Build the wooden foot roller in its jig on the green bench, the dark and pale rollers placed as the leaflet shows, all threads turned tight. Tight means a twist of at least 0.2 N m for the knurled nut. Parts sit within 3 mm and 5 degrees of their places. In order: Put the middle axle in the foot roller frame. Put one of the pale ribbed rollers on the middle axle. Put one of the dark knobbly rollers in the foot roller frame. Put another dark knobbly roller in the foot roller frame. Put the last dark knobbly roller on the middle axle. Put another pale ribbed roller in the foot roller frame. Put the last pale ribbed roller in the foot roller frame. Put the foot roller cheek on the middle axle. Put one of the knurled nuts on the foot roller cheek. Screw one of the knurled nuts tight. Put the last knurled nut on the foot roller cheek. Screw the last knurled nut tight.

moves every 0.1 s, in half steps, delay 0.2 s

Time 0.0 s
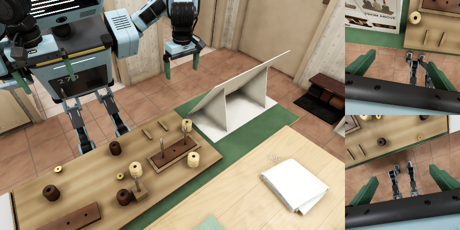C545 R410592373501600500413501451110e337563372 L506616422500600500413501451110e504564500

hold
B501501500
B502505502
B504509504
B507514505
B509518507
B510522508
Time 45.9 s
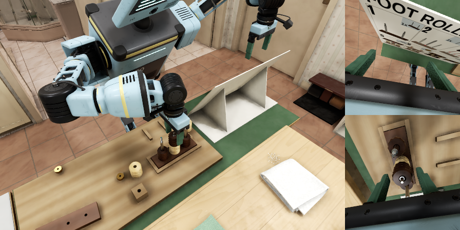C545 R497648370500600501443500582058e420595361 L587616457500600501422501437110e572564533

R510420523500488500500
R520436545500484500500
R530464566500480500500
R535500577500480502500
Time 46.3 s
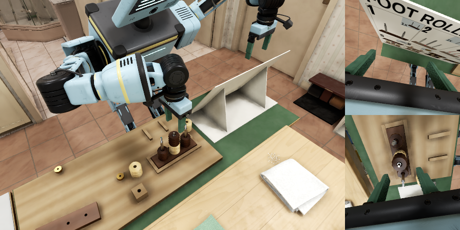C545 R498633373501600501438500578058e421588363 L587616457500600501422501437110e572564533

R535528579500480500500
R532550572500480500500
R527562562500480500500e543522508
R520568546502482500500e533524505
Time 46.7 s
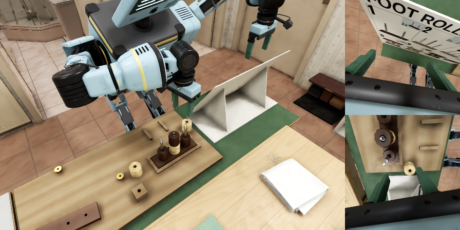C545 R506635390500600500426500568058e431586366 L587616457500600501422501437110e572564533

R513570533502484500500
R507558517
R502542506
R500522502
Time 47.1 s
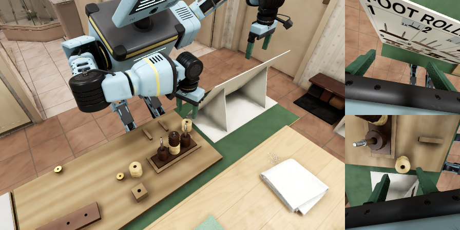C545 R510650400500600501418499558058e439592367 L587616457500600501422501437110e572564533

hold
hold
hold
R500524498
R500548498
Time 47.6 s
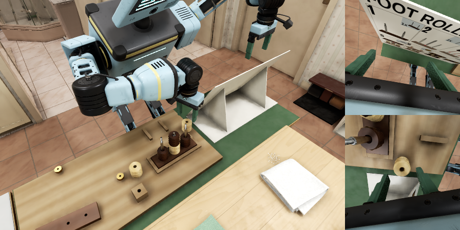C545 R510654400500600501418499558058e440595367 L587616457500600501422501437110e572564533

R500550498
R502534500
R500520500
R500508500
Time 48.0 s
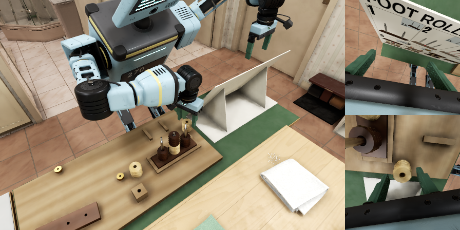C545 R510662400500600501418499558058e440599366 L587616457500600501422501437110e572564533

R500502500
hold
R500500500500500500460
R500500500500500500460
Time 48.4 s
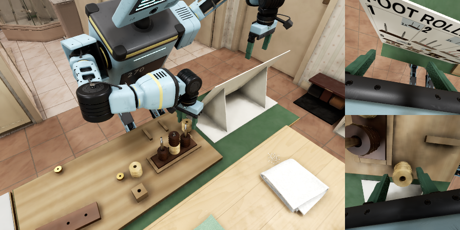C545 R510664400500600501418499558058e441601366 L587616457500600501422501437110e572564533

R500500500500500500460
R500500500500500500490
R500500500500500500490
R500500500500500500490
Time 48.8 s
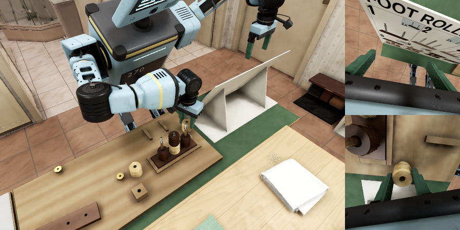C545 R510664400500600501418499558040e441601366 L587616457500600501422501437110e572564533

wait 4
R500478500
R498450498
R491424491e482454502
R484412481
R471412468
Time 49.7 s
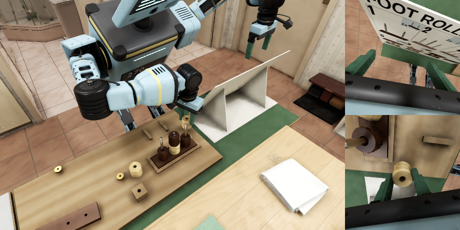C545 R510657400500600501418499558040e440598366 L587616457500600501422501437110e572564533

R460422457
R449440444
R443454437500498500500
R438464431
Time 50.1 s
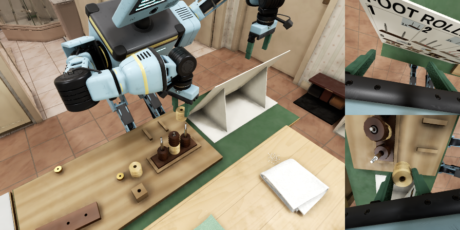C545 R503639392500600501418500558040e431589365 L587616457500600500422501437110e572564533

R436472429e425494490
R438478433
R445480438
R458484451
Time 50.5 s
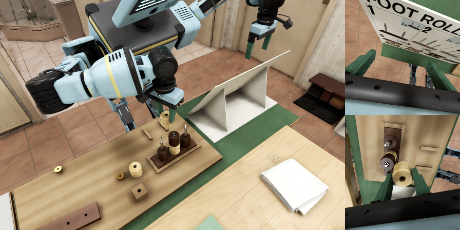C545 R489632376500600501418500557040e415588362 L587616457500600500422501437110e572564533

R471488466
R485494483
hold
hold
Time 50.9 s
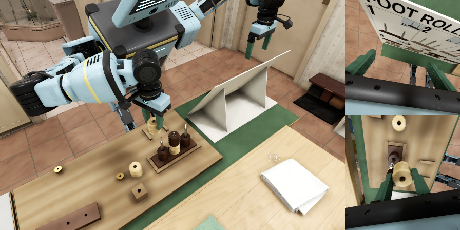C545 R480628367500600501418500557040e405589362 L587616457500600500422501437110e572564533

hold
R519504486
R534508475
R530512477
R519512486
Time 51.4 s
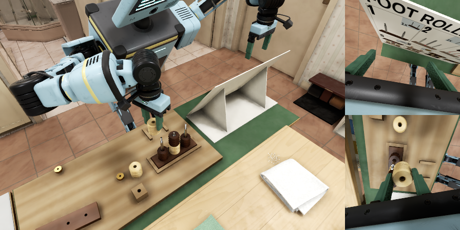C545 R481629365500600501418500557040e406589362 L587616457500600501422501437110e572564533

R507518493
R502524498
R500534500
R500544500e494512497
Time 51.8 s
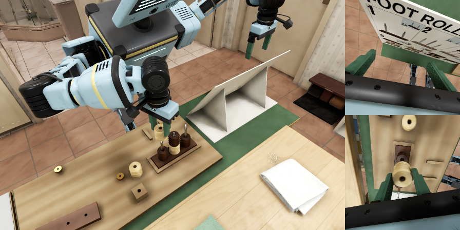C545 R486632362500600501418499557040e410591361 L587616457500600501422501437110e572564533

R500558500
R500566500
R500554500
R500528500
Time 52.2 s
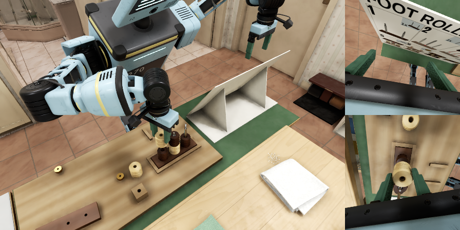C545 R486642362500600501418500557040e409594360 L587616457500600500422501437110e572564533

R500510500
hold
R500502500
hold
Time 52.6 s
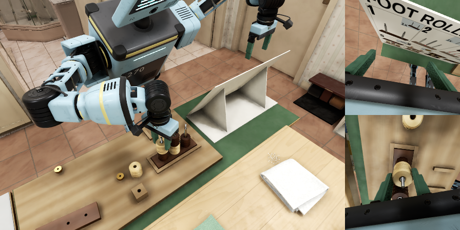C545 R486649362500600501418500557040e409598360 L587616457500600501422501437110e572564533

R500502500500500500518
hold
hold
hold
R500496500
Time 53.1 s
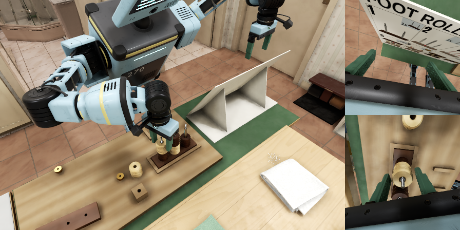C545 R486650362500600501418500557058e409598360 L587616457500600501422501437110e572564533

R498478500
R496454496500502498500
R483434489500506500500
R466428481500510500500
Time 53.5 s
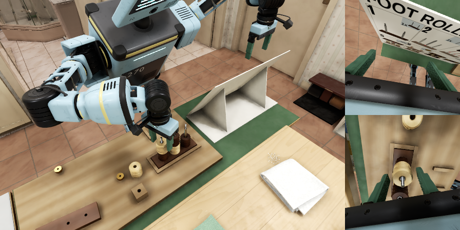C545 R486648362500600501418500557058e409597360 L587616457500600501422501437110e572564533

R445454468500510500500e450482506
R428492456500512500500e436502503
R426528456500512500500e428518504
R435550461500512500500e436530503
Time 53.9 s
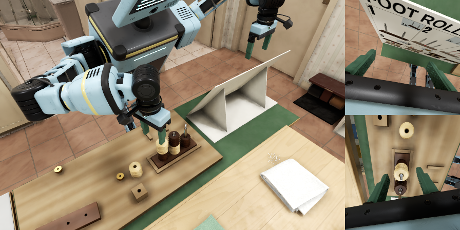C545 R479635358501600500422500562058e402592361 L587616457500600500422501437110e572564533

R451566470500512502500e456536502
R468570481500510502500e468526503
R483562491e480520502
R494542497e494518499
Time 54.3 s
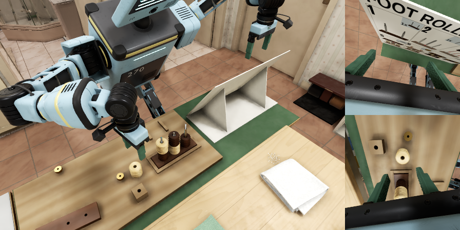C545 R464644349501600500428500569058e389598362 L587616457500600500422501437110e572564533

R498522500
hold
hold
hold
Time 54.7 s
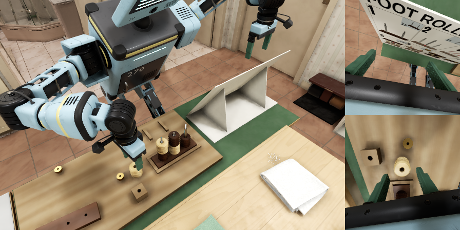C545 R462654348500600500429500571058e386602362 L587616457500600500422501437110e572563533

R502524500
R502548500
R500548500
R500534498
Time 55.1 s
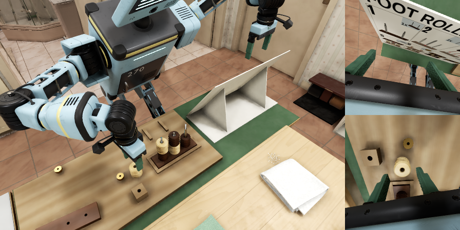C545 R462656348500600500429500571058e386603362 L587616457500600501422501437110e572563533

R500520500
R500510500
hold
hold
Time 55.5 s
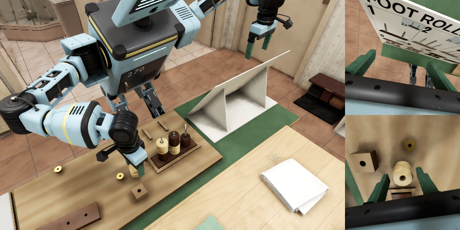C545 R462664348500600500429500571058e386606361 L587616457500600501422501437110e572563533

R500500500500500500460
R500500500500500500460
R500500500500500500460
R500500500500500500460
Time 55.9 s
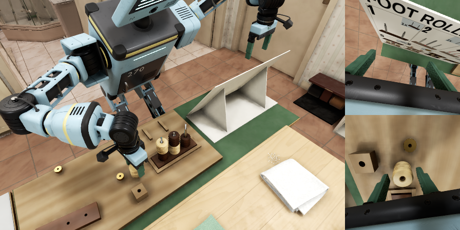C545 R462665348500600500429500571054e386606361 L587616457500600501422501437110e572563533

hold
hold
R500476500
R500450500
R500424500e500468504
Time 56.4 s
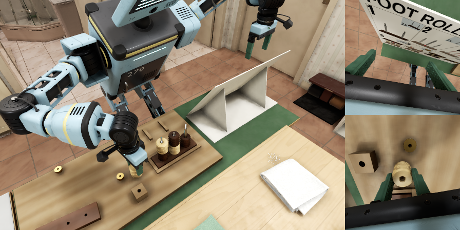C545 R462665348500600500429500571039e386606361 L587616457500600501422501437110e572563533

R502408502e504462504
R513402507500500500500e516458503
R523406516
R543420529
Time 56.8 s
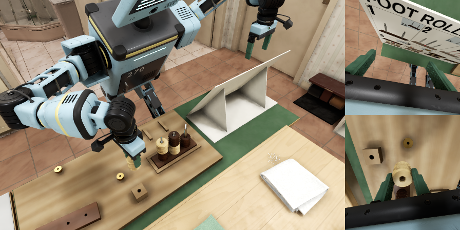C545 R462649348500600500429500571039e386600362 L587616457500600501422501437110e572564533

R559438539
R572460548
R579476552
R583490555e579476505
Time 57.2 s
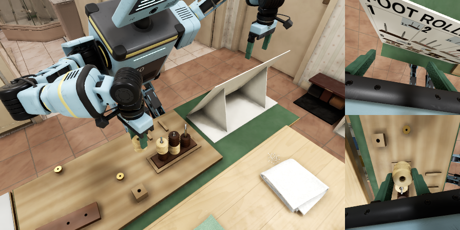C545 R471632354500600500429500571039e396592362 L587616457500600501422501437110e572564533

R583498555
R577500552
R570502546
R555502536
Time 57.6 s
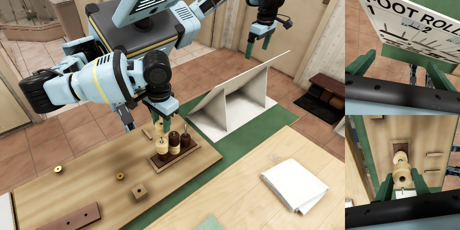C545 R489628366500600500429500571039e413587363 L587616457500600501422501437110e572564533

R538500525
R517500513
R504500504
hold
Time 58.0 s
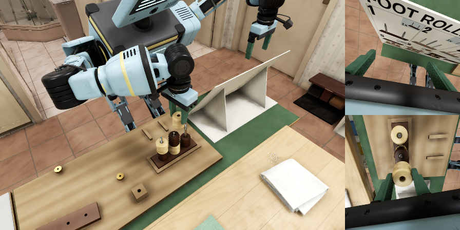C545 R502629374500600501429500571039e426586365 L587616457500600501422501437110e572564533

hold
R515504509
R527508516
R525510514
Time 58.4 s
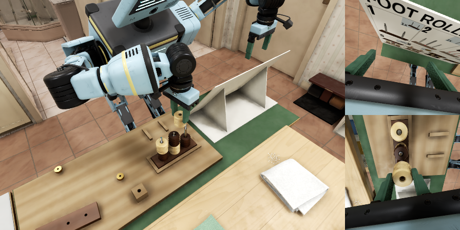C545 R503629374500600501429500571039e426586365 L587616457500600501422501437110e572564533

R517512509
R506516503
R502524500
R500534498
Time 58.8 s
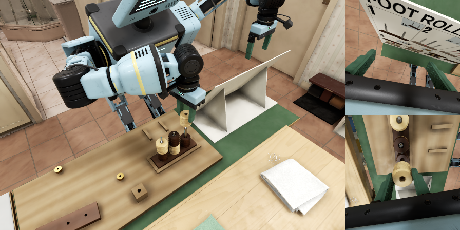C545 R507631377500600501429500571039e431587366 L587616457500600501422501437110e572564533

R500544500e496514494
R500560500e499518494
R500566500
R498552500
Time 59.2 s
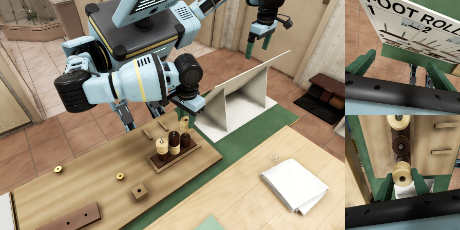C545 R507640377500600501429500571039e431590365 L587616457500600501422501437110e572564533

R500528500
R500512500
hold
hold
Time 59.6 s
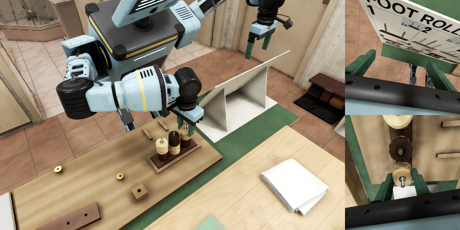C545 R507649377500600501429500571039e431594364 L587616457500600501422501437110e572564533

R500502500500500500519
hold
R500500500
hold
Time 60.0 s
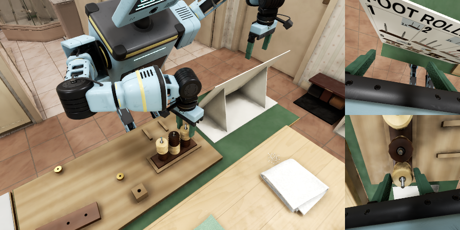C545 R507650377500600501429500571055e431595364 L587616457500600501422501437110e572564533

R500486500
R498464498
R489440493500502500500
R476424482500504500500
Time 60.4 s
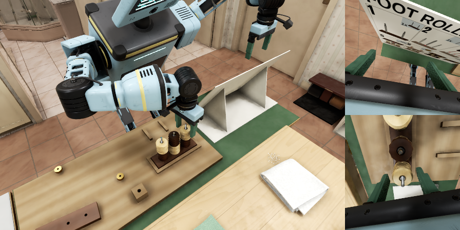C545 R507647377500600501429500571058e431594364 L587616457500600501422501437110e572564533

R457430465500506500518
R438456449500506500500
R425484440500508502500
R423506438500508502500e423508488
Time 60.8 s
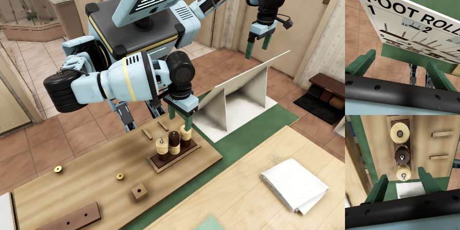C545 R500633371501600500432500573072e425588364 L587616457500600500422501437110e572564533

R423520438500508500500e421514491
R423526440500508500500e423522492
R425530440500506500500e425526496
R425532440500506500500e432526500
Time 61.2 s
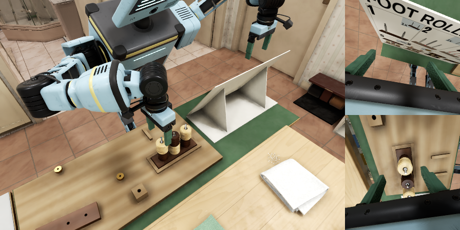C545 R483635358501600500436500577076e408590361 L587616457500600500422501437110e572564533

R425532440500508502500e434524504
R425532440500508502500e436520507
R425532440500508500500
R425532438500508500500
